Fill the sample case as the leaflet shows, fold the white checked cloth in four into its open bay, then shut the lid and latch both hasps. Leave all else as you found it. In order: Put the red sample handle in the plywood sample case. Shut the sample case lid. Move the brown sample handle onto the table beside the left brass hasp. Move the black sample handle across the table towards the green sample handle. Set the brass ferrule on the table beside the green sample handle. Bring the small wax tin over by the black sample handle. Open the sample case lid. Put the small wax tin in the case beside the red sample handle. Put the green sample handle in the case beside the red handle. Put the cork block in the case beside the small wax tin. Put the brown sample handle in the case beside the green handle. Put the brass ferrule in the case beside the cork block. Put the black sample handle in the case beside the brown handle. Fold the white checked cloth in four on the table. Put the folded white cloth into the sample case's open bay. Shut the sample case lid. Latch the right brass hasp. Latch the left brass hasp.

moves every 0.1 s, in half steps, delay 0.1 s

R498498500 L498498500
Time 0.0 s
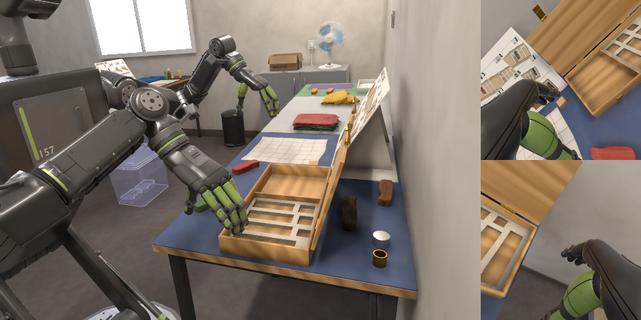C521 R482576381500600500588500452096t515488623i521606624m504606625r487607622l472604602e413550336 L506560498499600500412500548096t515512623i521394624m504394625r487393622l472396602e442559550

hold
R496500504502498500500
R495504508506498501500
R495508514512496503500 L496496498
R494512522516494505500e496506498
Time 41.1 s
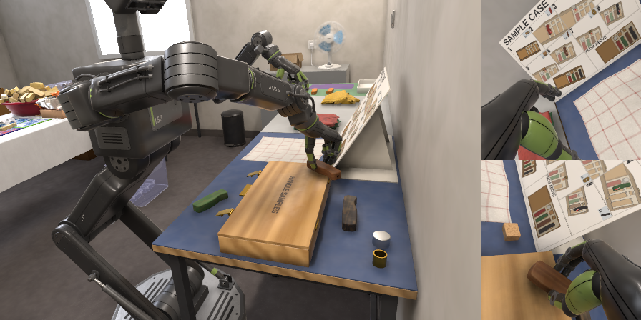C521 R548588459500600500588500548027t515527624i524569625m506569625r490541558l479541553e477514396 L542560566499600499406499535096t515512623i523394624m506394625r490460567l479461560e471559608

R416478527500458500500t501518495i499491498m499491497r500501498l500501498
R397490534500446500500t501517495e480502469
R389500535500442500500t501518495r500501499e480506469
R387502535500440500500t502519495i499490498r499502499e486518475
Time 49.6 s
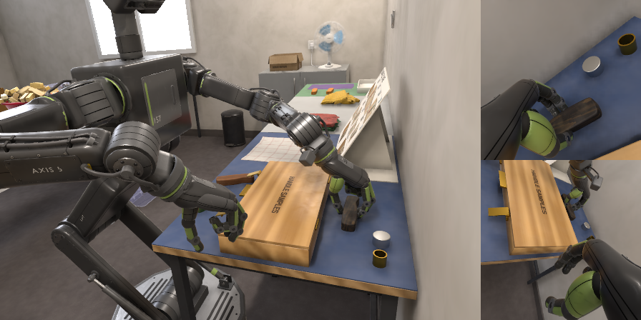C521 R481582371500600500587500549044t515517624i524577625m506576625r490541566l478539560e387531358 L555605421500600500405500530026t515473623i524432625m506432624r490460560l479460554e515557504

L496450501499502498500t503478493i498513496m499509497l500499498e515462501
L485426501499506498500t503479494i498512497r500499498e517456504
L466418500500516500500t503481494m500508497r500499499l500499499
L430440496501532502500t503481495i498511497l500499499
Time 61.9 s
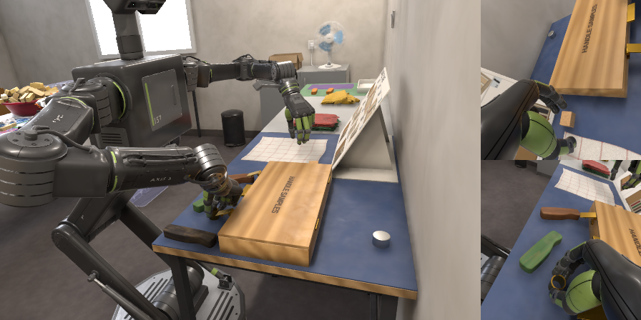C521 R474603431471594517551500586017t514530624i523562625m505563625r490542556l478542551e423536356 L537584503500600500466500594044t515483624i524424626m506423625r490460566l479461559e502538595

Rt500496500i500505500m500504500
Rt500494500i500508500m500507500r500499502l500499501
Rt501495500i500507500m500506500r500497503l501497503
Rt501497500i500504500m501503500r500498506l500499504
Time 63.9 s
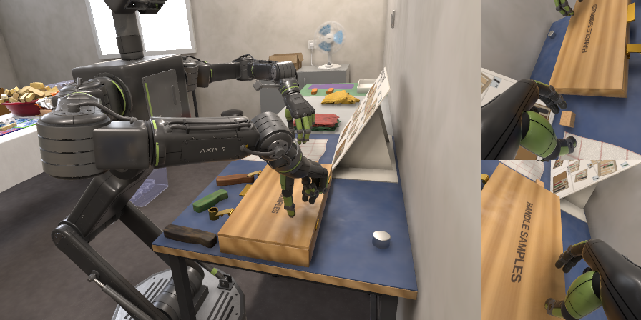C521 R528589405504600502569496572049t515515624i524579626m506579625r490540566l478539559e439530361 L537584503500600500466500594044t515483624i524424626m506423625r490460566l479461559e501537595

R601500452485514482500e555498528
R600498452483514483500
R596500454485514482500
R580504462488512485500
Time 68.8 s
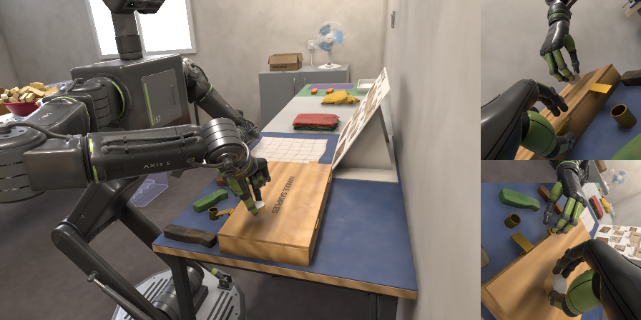C521 R497586407527596506502493600025t515527624i524564625m506568625r490543556l478542551e419534356 L489596443533579448459561567033t515477624i524429625m506428626r490460566l479461559e497592551

R388500525501456502500t501515496m500492497
R388500525500456500500i499495499
R391500523501456502500
R401502522501460502500
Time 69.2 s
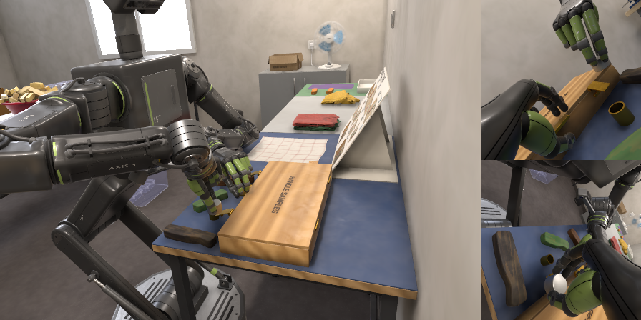C521 R473587412524596514471494595025t515527624i524565625m506569625r490543556l478542551e406534355 L489597443533579448459561567033t515477624i524429625m506428626r490460566l479461559e496592552

R429514516501472502500
R459524509499484503500
R481520505501492502500t500512497m500493497
Rt500509498i499497499m501494498
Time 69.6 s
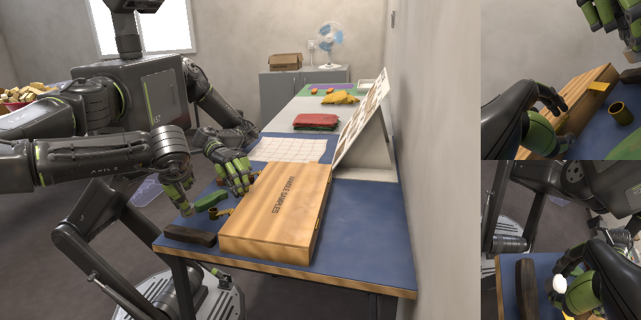C521 R459590415520596518454493589025t515527624i524565625m506569625r490543556l478542551e398534356 L489597443533579448459561567033t515477624i524429625m506428626r490460566l479461559e496592552

hold
Rt500510498
Ri499496499
hold
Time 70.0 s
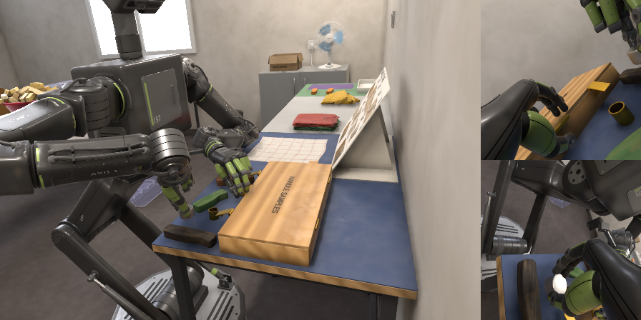C521 R459591415520596519454493588026t515526624i524565625m507569625r490543556l478542551e398534356 L489597443533579448459561567033t515477624i524429625m506428626r490460566l479461559e496592552

R501498504t501511497
hold
R501498504
hold
Rt501512497m499493498
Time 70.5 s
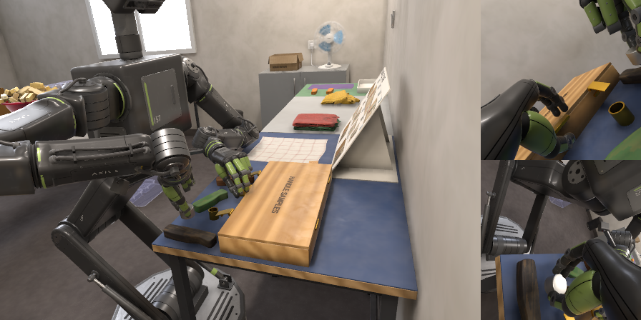C521 R459591415520596519454493588025t515526624i524565625m507569625r490543556l478542551e399534356 L489597443533579448459561567033t515477624i524429625m506428626r490460566l479461559e496592552

Ri499495499
Rt501513497 L508502499
L522506496
Rt501512497 L531506493
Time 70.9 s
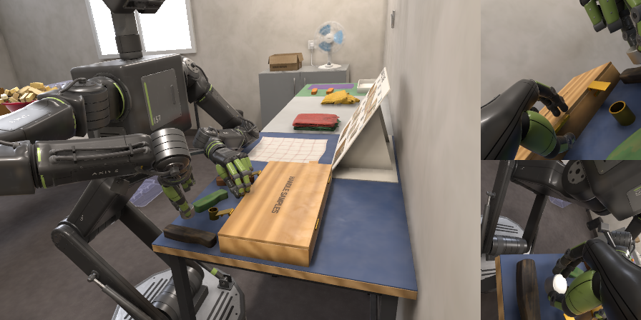C521 R459591415520596519454493588025t515526624i524565625m506569625r490543556l478542551e399534356 L491597442532579448459561567033t515477624i524429625m506428626r490460566l479461559e496592552

L533502492
L523494494t500501500i500499500
L512482498501500502500
L504466499
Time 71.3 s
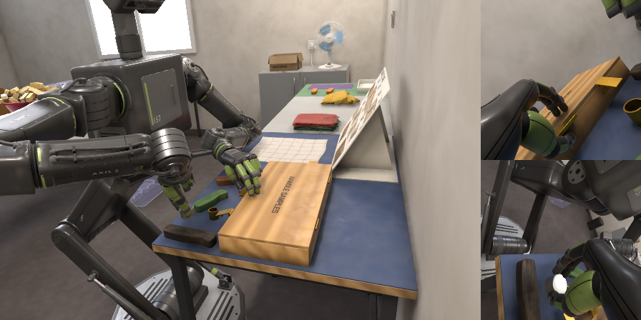C521 R459591415520596519454493588025t515527624i524565625m506569625r490543556l478542551e399534356 L496597441532579448459561568035t516479624i524429626m506428626r490460566l479461559e499590552

L504454499503500503500
L507444497506498504500t499497500e534478464
L514434497508492505500t498496500e538472447
Rt501511498i499496499 L523424494509488507500t499495499i500502499m500502499e537468433
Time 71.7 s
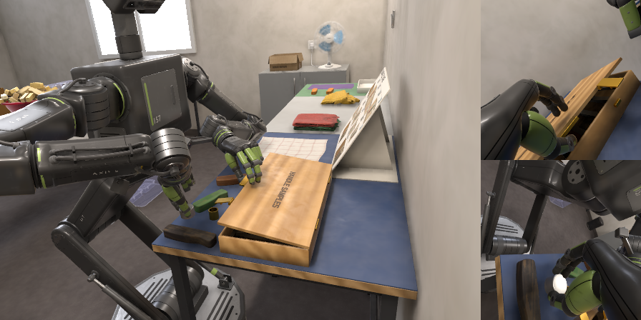C521 R459591415520596519454493588025t515527624i524565625m506569625r490543556l478542551e399534356 L497588440531581451456558569037t516481625i524428626m506428626r490460566l479461559e503587548

L532416488509484507500t499491498i499504499m500504498r500500497l500500498e537460422
L541414485512482508500t500490498i499505499m500505499l500500497e537452416
L551418483512480508500t500489498i499504499m500504499r500500497l501500497e534446419
L557424481510480509500t500493499r500500497l501499497e529442429
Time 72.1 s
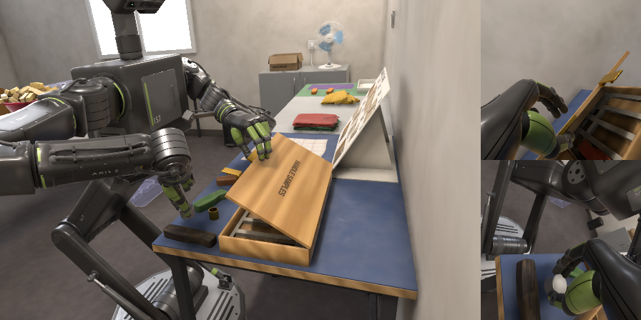C521 R459591415520596519454493588025t515526624i524565625m506569625r490543556l478542551e399534356 L505571437531587461445550567026t516474623i523433624m506433624r490460563l479461557e511579532

Rt500509498m501494498 L563430479510480509500t499504501i501497501m500496501r500500502l500500502e527438441
Ri499497499 L569438479511480511500m500496502r500500502l500500503e537416461
Rm500495498 L575448477511480511500r500499503l500500504e542394476
Rt500509498 L578456475511482511500t500498500i500500501m500501500r500500502e538388488
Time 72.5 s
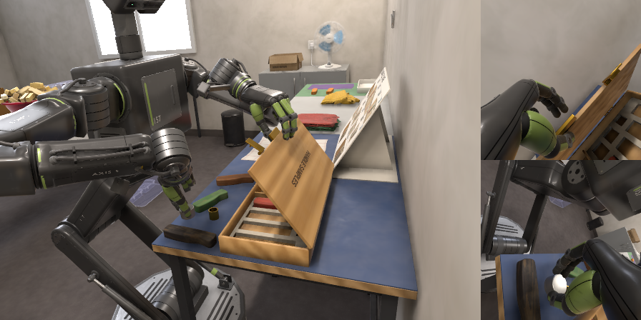C521 R459591415520596519454493588026t515526625i523565625m507569625r490543556l478542551e399534356 L519558433529592473432540562031t516477624i524431625m506430625r490460564l479461558e518564520

L580466474508482510500t500491499i500503500m500504499r500500499l500500499e523410487
L579474477506484511500t500487498i499505499m500506498r500500497l500500497e508444480
Rt500510498 L573484477506490511500l501500497e500468477
L566492477505494509500t499504501i500499500m500498501r500500502l500500502
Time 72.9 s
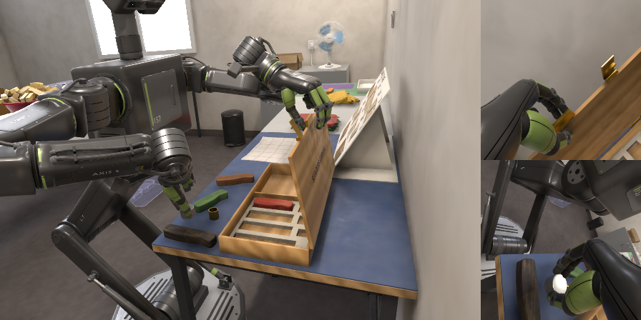C521 R459591415520596519454493588026t515526625i523565625m506569625r490543556l478542551e399534356 L536552427524596483422529555019t516469623i523434625m506435624r490459563l479461557e523546517

L561498480504498505500t499508502r500500502l500500502
L551500483503500503500r500500502
L540502487501500504500r500500501l500500501
L531502491501500504500
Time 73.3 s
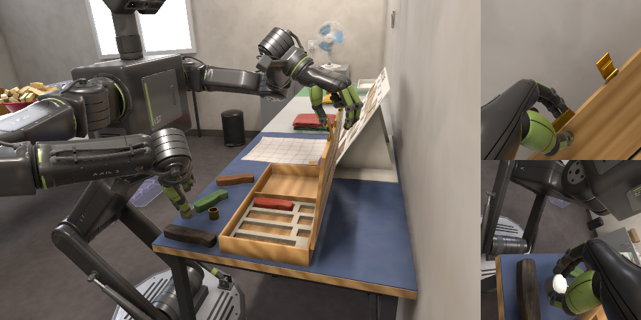C521 R459591415520596519454493588026t515526625i523565625m506569625r490543556l478542551e399534356 L549552422519597487420523555027t514474625i523433625m506432625r490459565l479461559e523542513

L523502494
L518502496500500500500
L512502498500500500500
L506500500
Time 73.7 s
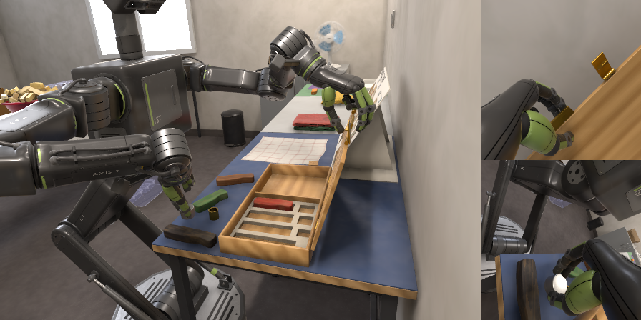C521 R459591415520596519454493588026t515526625i523565625m506569625r490543556l478542551e399534356 L554553421518598488419521555027t514475625i523432625m506432625r490460566l479461560e522541510

hold
L501498502500500500500
hold
hold
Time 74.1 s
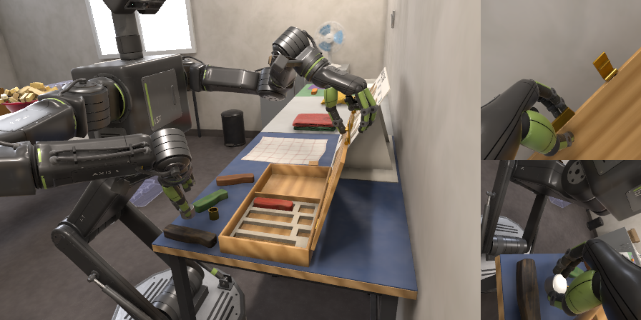C521 R459591415520596519454493588026t515526625i523565625m506569625r490543556l478542551e399534356 L555553420517598488419521555027t514475625i523432625m506432625r490460566l479461560e522541510

R506478504 L501478502t501504499i500495500m500496500
R519460506498504501500 L504456500
R549464512498512501500e540490494 L506434500
R580480515500520500500 L501424502t500501500
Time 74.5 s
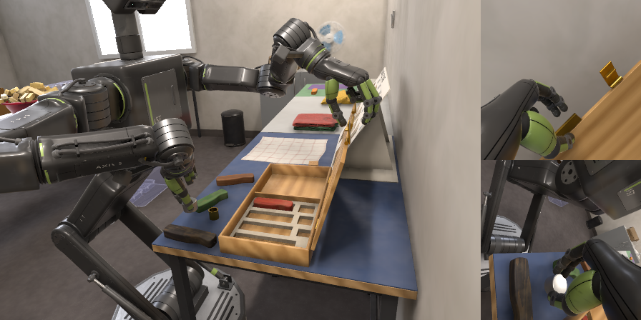C521 R463586416520596518456493589026t515526625i523565625m506569625r490543556l478542551e400534356 L556547420517598488419521555034t515478624i523428625m506429625r490460566l479461560e522538509

R601494520500526500500 L468436512
R609502523500528500500 L433460525e505484513
R612506525499528498500t500511497i500495499m500494499 L411480535e510488526
R613506524499528498500t500513496m500493498e586504513 L409496542500502500500t500505500i500496500m500495500e513476536
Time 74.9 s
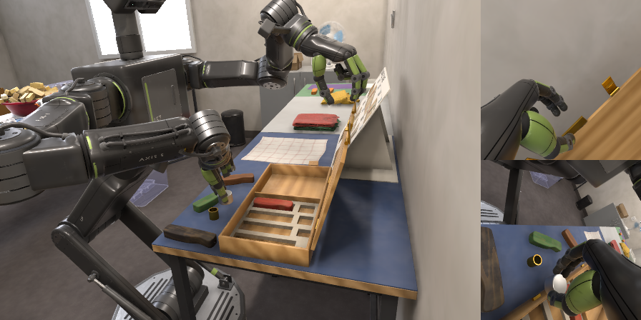C521 R485585419523596514473493596026t515526625i523565625m506569625r490543556l478542551e417534355 L547536423518598488419521555036t515479624i523427625m506428625r490460566l479461560e522531508

R613506522499528498500i499494498e584500518 L442516549501506502500e519480561
R615506521499530498500m500492497e581500523 L480532561504512505500e520496576
R615506521499530498500e581504529 L501548578505518507500
R613508522499528498500t501515496m500491497e578502533 L504556590505520509500
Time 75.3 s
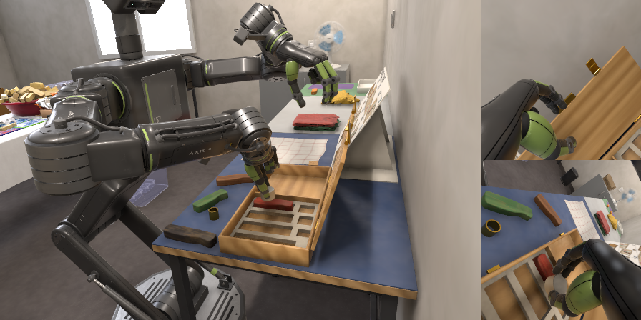C521 R510587423525596508494493600025t514527624i523564625m506569625r490543556l478542551e436535359 L537541434516598488423519560044t515483624i524424625m506423625r490460566l479461560e525528520

R601514520499526498500t501518495i499494498m500491497e571506536 L503560599505522507500
R583520516499522498500i499493498m500490497e557510532 L501562600507524506500e495562606
R553528510500514496500e536516523 L501558600507524506500
R521542505499506498500e518522513 L499566601507524508500
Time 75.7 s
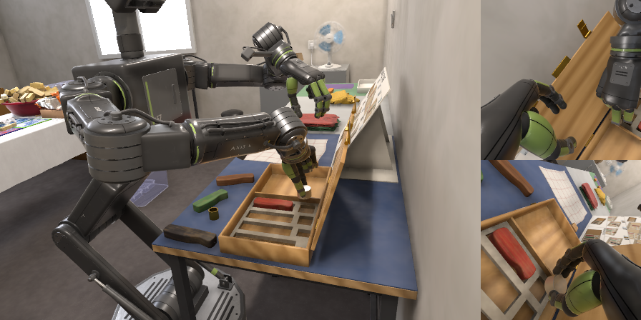C521 R530591427526596504511493599024t514527624i523564625m506569625r490543556l478542551e451535367 L537554455509599490433514573045t515483624i524423625m506423625r490460566l479461560e527539543

R504526500t501515496i499495499m500492497 L500558598507524506500
Rt501512497i499496499m500493498 L500562598508524505500
L503560599508524504500
Rt501511497 L503560599508522504500
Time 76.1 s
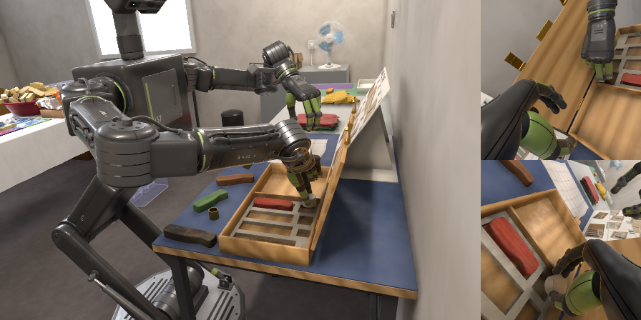C521 R532596427527596503512493599025t515527624i523564625m506569625r490543556l478542551e453538368 L537567476504600494447507585045t515483624i524423625m506423625r490460566l479461560e519548567

L500560598508522504500
L500558592508522504500
L500550579506520504500
R497498499 L500538562505516502500
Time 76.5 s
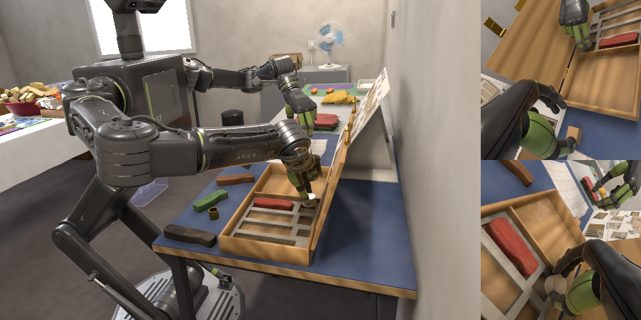C521 R532596427527596503512493599025t515526624i523564625m506569625r490543556l478542551e453538368 L537580497501600498461502592045t515483624i524423625m506423625r490460566l479461560e506549588

L500520534
L500506511503502501500
hold
hold
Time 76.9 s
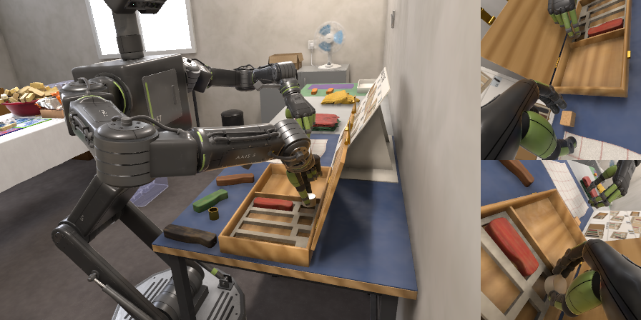C521 R532596427527596503512493599025t515526624i523564625m506569625r490543556l478542551e453538368 L537584503500600500466500594045t515483624i524423625m506423625r490460566l479461560e501548594

hold
hold
L495498498
R496496500
hold
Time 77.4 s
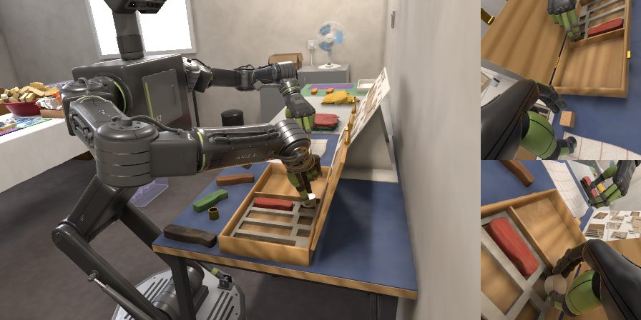C521 R531596427527596503512493599025t515526624i523564625m506569625r490543556l478542551e453538368 L537584503500600500466500594045t515483624i524423625m506423625r490460566l479461560e501548594

hold
R497498499
hold
R495500498
R492502496501500502500
R492502496
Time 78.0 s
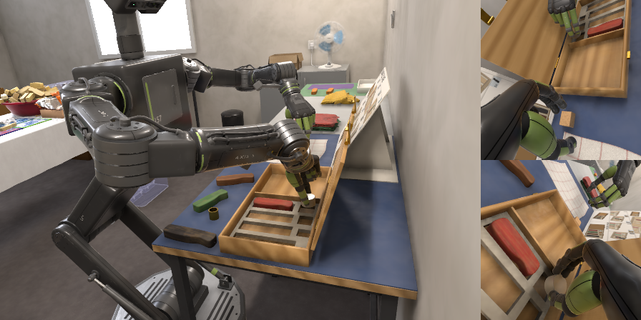C521 R531596427527596503512493599025t515526624i523564625m506569625r490543556l478542551e453538368 L537584503500600500466500594045t515483624i524423625m506423625r490460566l479461560e501548594

R495502498501500502500
R496504500
R498506501
R498508501
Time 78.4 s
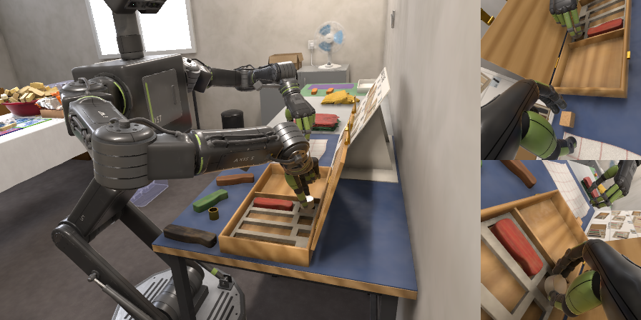C521 R530597427525597504512493599025t515526624i523564625m506569625r490543556l478542551e452539368 L537584503500600500466500594045t515483624i524423625m506423625r490460566l479461560e501548594

R498510501
R497512499
R497512499
hold
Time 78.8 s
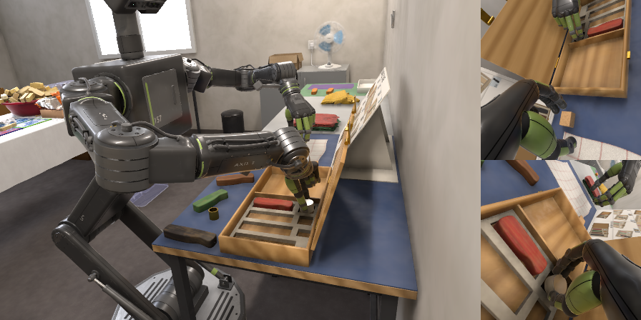C521 R530600427525597504512493599025t515526624i523564625m506569625r490543556l478542551e452540368 L537584503500600500466500594045t515483624i524423625m506423625r490460566l479461560e501548594

R498502501
hold
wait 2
Rt501506499i500498500m500496499
Rt501500500i500499500m500499500
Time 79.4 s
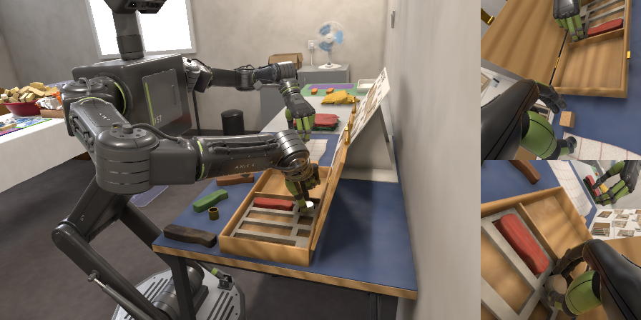C521 R530601427525597504513493599025t515526624i523564625m506569625r490543556l478542551e453541368 L537584503500600500466500594045t515483624i524423625m506423625r490460566l479461560e501548594

Rt500498500i500502500m500502500
Rt499496500i500504500m500504500
hold
Rt500498500i500504500m500502500r500499502l500499501
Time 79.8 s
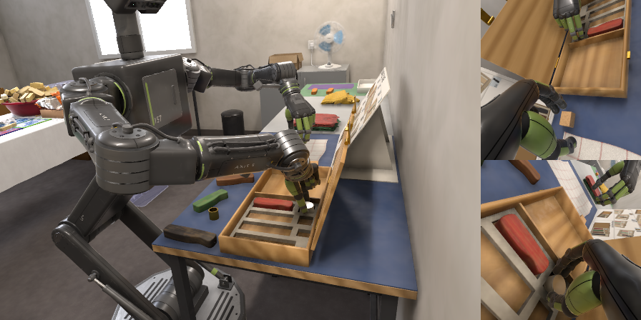C521 R530601427525597504512493599029t515524624i524566625m506571626r490543556l478542551e453541368 L537584503500600500466500594045t515483624i524423625m506423625r490460566l479461560e501548594

Ri500503500r500500503l500500503
Rr500500503
Rt500499500r500500502l500500502
R499494498i500501500
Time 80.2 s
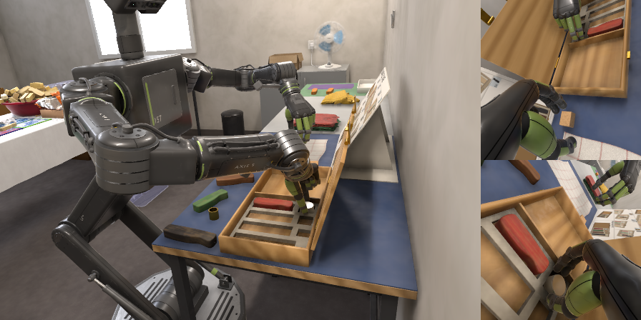C521 R530601427525597504512493599034t515522624i524571625m506572626r490542559l478541553e453541368 L537584503500600500466500594045t515483624i524423625m506423625r490460566l479461560e501548594

R497482499r500499501
R494460502500498500500r500499503l501499502
R472454510500486504500t500493500i500508500m500507500r500498503l501498503 L497496499
R436462522501470508500r500498503e491482493
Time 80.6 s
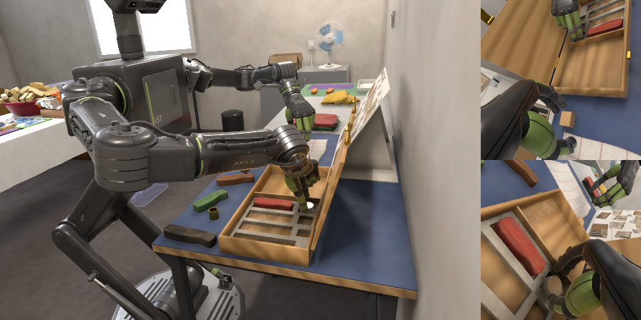C521 R530597427525597504512493599036t515521624i524572625m506573626r490541561l478541555e452539368 L537584503500600500466500594045t515483624i524423625m506423625r490460566l479461560e501548594

R406478533500456511500r500500502l501499503e488488492
R391490539499448513500r500500502l500500502e494494496
R386500543497444516500r500500502e500502500
R386498544497442516500r500500502l500500501e511500507
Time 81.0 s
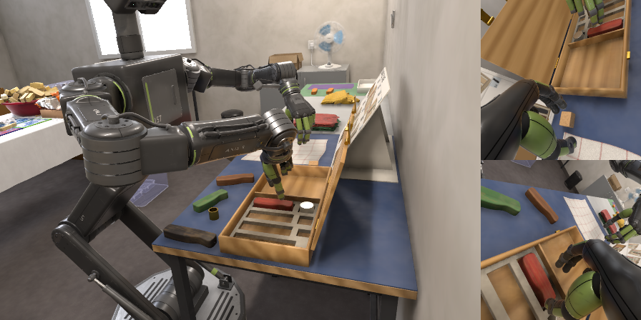C521 R512592433516598509483494598049t515515624i524579625m506579626r490540564l479539558e450537366 L537584503500600500466500594045t515483624i524423625m506423625r490460566l479461560e501548594

R386500544496442517500t500499500e516498509
R388502542495444515500e523502515
R399500538494450513500e525498516
R416500531493460511500
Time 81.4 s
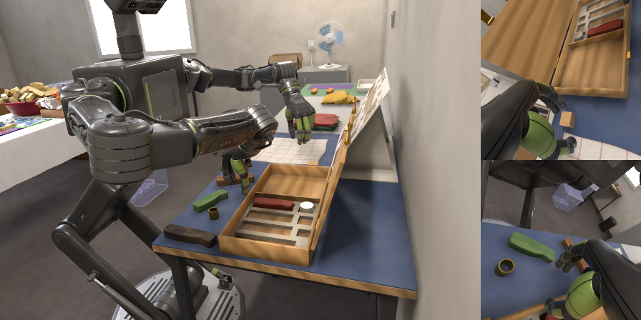C521 R488592443501600510445493583050t515514624i524579625m506580626r490540566l479539559e452536368 L537584503500600500466500594045t515483624i524423625m506423625r490460566l479461560e501548594

R444500521496474508500
R474500510500488504500
hold
R499498498500500500500
